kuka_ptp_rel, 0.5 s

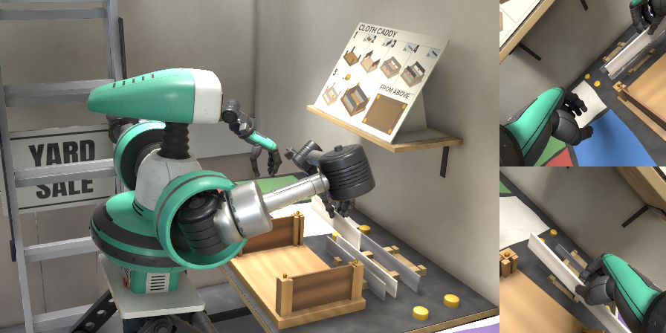R joints 120 21 -108 106 -114 67 -95, 509 43 997, 6 0 -100, 99 16 6, 0, tips 16 40 123, 20 56 126, 3 52 124, -13 49 121, -28 51 109. L joints 92 97 -73 129 83 -65 25, 428 327 1028, 0 0 -100, -98 18 0, 30, tips 15 -25 125, 21 -70 126, 4 -70 125, -13 -69 121, -28 -72 109. Torso joints 241. Base. Camera -305 -1227 1660, 38 86 -34, 92 -40 2

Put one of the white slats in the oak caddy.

R: PTP_REL {A1 0.53, A2 0.31, A3 0.21, A4 4.50, A5 -0.98, A6 1.88, A7 3.88}
R: SET_thumb({thumb_x -1.3, thumb_y 0.0, thumb_z 1.0})
R: SET_middle({middle_x 0.7, middle_y 1.1, middle_z 1.0})
L: GRIP(30.4)
